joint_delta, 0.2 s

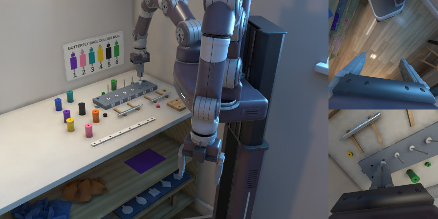R joints 72 59 18 74 0 30 0, 202 -628 910, -1 1 -100, 95 31 0, 4. L joints 61 11 30 127 0 12 -1, 182 402 1039, 0 -1 -100, -87 50 0, 94. Torso joints 846. Base. Camera 471 1184 1704, -19 -85 -48, -98 20 4

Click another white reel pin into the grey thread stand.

R501516501487501492499496 L500500500500499499501500 B500500500
